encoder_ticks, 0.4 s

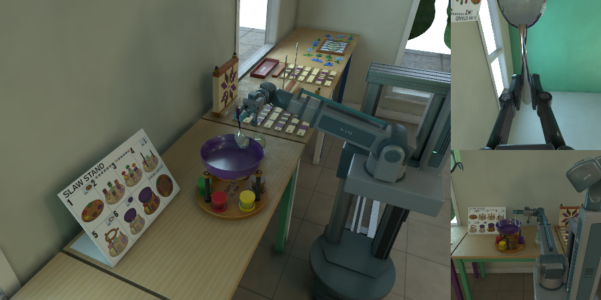R joints 87 103 37 36 88 -81 103, 301 -544 340, 99 -11 0, 11 99 0, 12. Torso joints 530. Base. Camera 1331 -120 971, -74 -35 -58, -43 91 0
3041,3220,37,36,3049,1124,3223,12,530,0,0,2048

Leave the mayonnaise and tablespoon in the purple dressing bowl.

2955,3299,31,31,2752,1217,3399,0,530,0,0,2048
